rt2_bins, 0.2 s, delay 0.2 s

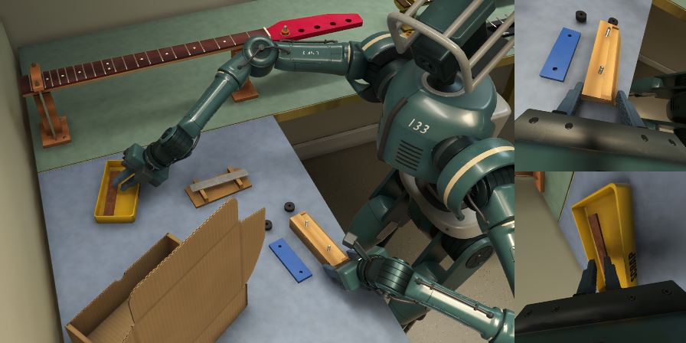R 744 -239 39, 70 -26 -67, -63 22 -74, 14. L 329 160 23, 12 -74 -66, -97 -22 6, 58. Base. Camera 772 829 1116, -24 -66 -72, -94 35 -1

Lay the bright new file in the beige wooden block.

0 115 131 139 147 138 112 142 128 128 128 128 128 128 131 128 128 128
